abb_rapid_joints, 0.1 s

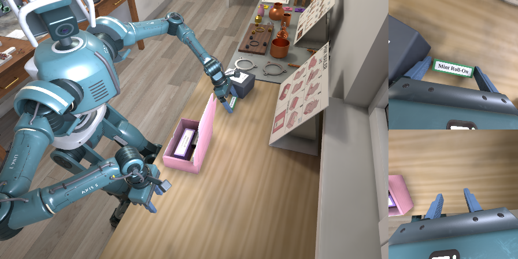R joints 78 78 -79 123 81 -83 45, 397 -329 126, 17 1 -99, 0 -100 -1, 50. L joints 78 54 -100 96 57 -49 50, 562 279 18, 49 -5 -87, -10 -99 0, 101. Torso joints 330. Base. Camera 637 -658 862, -19 65 -74, 97 23 -5
T_ROB_R: MoveAbsJ [77.5,77.6,-78.9,122.6,80.7,-83.3,45.2], vmax, fine, tool0;
T_ROB_R: g_MoveTo 49.9;
T_ROB_L: MoveAbsJ [77.7,54.4,-99.9,95.6,57.0,-49.4,49.7], vmax, fine, tool0;
T_ROB_L: g_MoveTo 100.9;
Set_torso [330.0];
Set_base [0.0,0.0,0.0];

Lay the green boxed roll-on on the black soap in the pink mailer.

T_ROB_L: MoveAbsJ [77.7,54.5,-99.9,95.7,57.0,-49.4,49.6], vmax, fine, tool0;
T_ROB_L: g_MoveTo 96.9;
Set_base [0.0,0.1,0.0];
